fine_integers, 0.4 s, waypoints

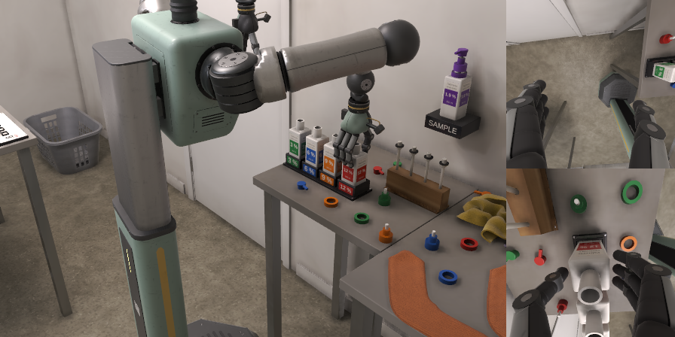R 509 -106 975, 0 1 -100, -98 -19 0, 68, tips 0 -44 145, 23 42 147, 0 42 147, -23 41 147. L 442 428 1157, 0 0 -100, 0 -100 0, 126, tips 0 76 145, 23 -74 147, 0 -74 147, -23 -74 147. Base. Camera -411 -1212 1720, 41 78 -48, 88 -48 -3
50940,-10580,97505,-24165,20006,69,6790,0,-4383,14513,2303,4180,14652,0,4177,14660,-2303,4129,14670,44206,42784,115717,31398,-1,-30,12610,0,7575,14486,2303,-7409,14653,0,-7409,14653,-2303,-7409,14653,0,0,0

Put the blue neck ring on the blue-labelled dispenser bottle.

50893,-11019,99847,-24165,20007,65,6318,0,-4035,14520,2303,3833,14652,0,3831,14660,-2303,3783,14670,44199,42794,115710,31408,1,-15,12610,0,7575,14485,2303,-7410,14652,0,-7410,14652,-2303,-7410,14652,0,0,-1
